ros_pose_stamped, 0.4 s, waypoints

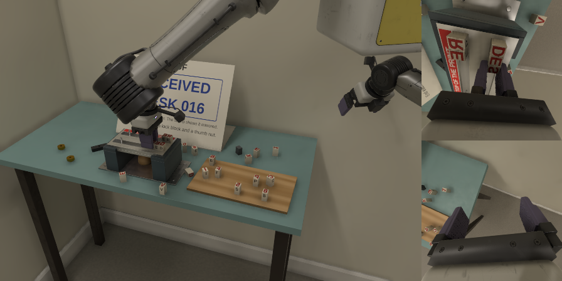R 262 -120 961, 57 0 -82, 0 -100 0, 94. L 347 503 865, 0 0 -100, -86 51 0, 18. Base. Camera -592 498 1422, 84 -17 -52, -20 -98 0
right_pose: {position: {x: 0.2622, y: -0.1205, z: 0.9610}, orientation: {x: -0.953, y: 0.002, z: -0.301, w: 0.000}}
right_gripper: {position: 0.0940}
left_pose: {position: {x: 0.3465, y: 0.5033, z: 0.8653}, orientation: {x: 0.496, y: -0.869, z: -0.001, w: 0.001}}
left_gripper: {position: 0.0182}
base: {forward: 0.0000, left: 0.0000, turn_left: 0.000}

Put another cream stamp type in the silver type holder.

right_pose: {position: {x: 0.2621, y: -0.1203, z: 0.9610}, orientation: {x: -0.953, y: 0.002, z: -0.301, w: 0.000}}
left_pose: {position: {x: 0.3465, y: 0.5035, z: 0.8651}, orientation: {x: 0.495, y: -0.869, z: -0.002, w: 0.002}}
left_gripper: {position: 0.0292}
base: {forward: -0.0001, left: -0.0002, turn_left: 0.000}
